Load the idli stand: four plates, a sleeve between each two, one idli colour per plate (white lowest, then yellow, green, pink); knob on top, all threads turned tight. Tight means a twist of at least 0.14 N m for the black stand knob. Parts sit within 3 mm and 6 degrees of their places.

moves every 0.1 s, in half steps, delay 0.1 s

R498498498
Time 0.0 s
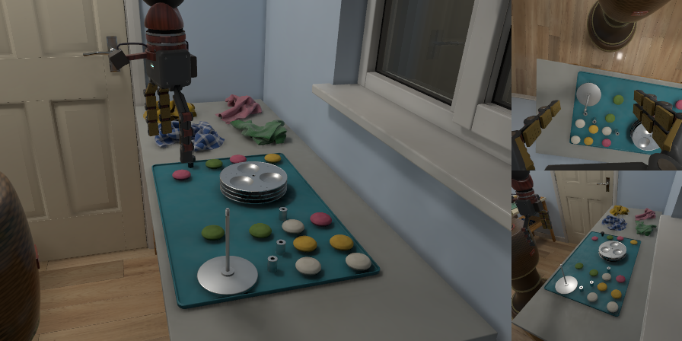C525 R461577440500600500452500588132e375450432

B503501500
R498496500 B509503500
B518507500
B526510500
B532512500
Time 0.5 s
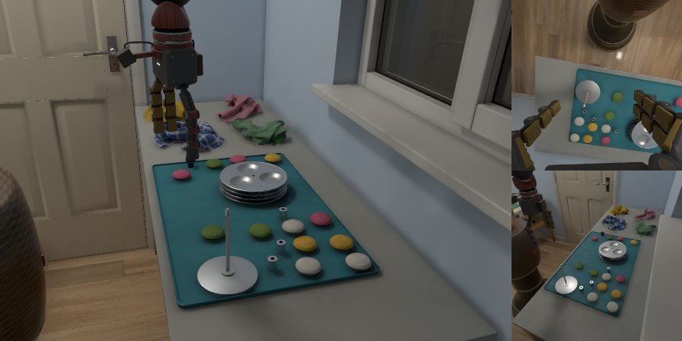C525 R465577444500600500452500588132e378450435

B537514500
B539515500
B538514500
B535513500
B530511500
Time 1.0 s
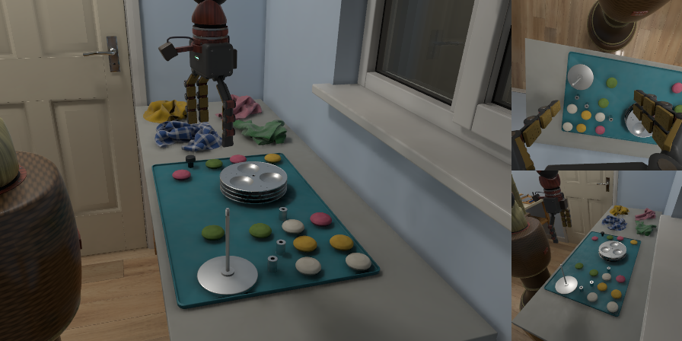C525 R478577461500600500452500588132e391450451

B522508500
B514505500
hold
hold
hold
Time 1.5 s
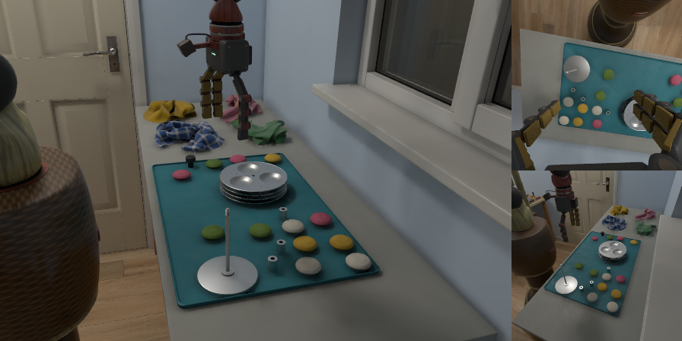C525 R484577467500600500452500588132e397449459

hold
hold
hold
hold
hold
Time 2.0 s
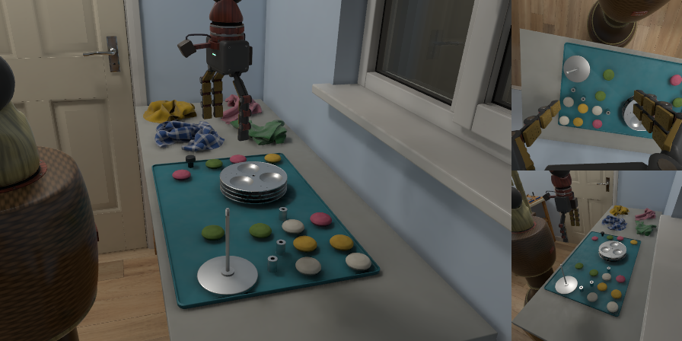C525 R484577467500600500452500588132e398450459

hold
R498504500e506508501
R498518500e506524501
R498536500e506540501
R498546498e508548501
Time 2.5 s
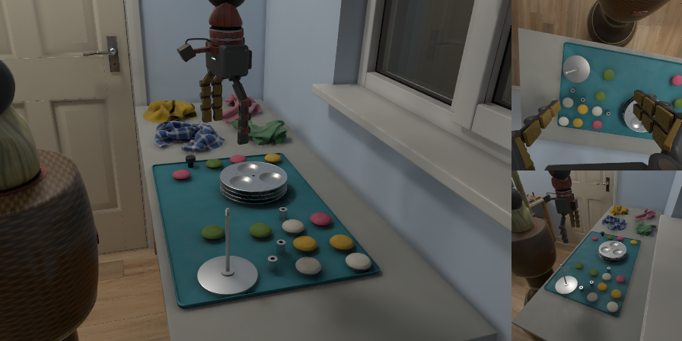C525 R484580467500600500452500588132e398451459

R498548498e508548501
R498544498e506546501
R498534500e502544502
R498516500e500528500
hold
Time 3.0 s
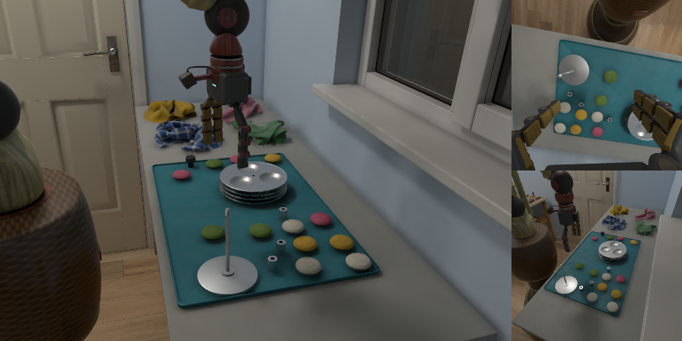C525 R484592467500600500452500588132e398463459

hold
hold
hold
R503506495
R510514490500502500460
